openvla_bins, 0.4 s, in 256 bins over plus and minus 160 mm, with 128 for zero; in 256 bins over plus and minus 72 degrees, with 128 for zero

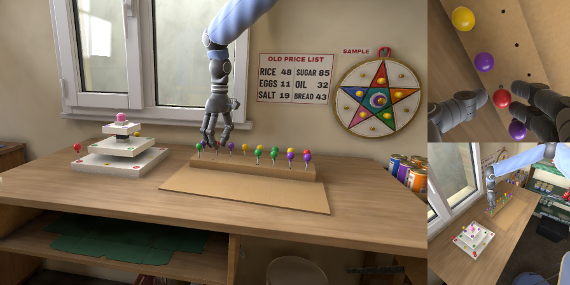R 16 -2 990, -2 97 25, -70 17 -70, 28, tips 0 -26 177, 15 25 178, -15 24 178. Base. Camera 1196, 2 -96 -26

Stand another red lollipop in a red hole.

128 128 128 128 128 128 31 128 132 128 128 125 128 128 124 128 128 128 128
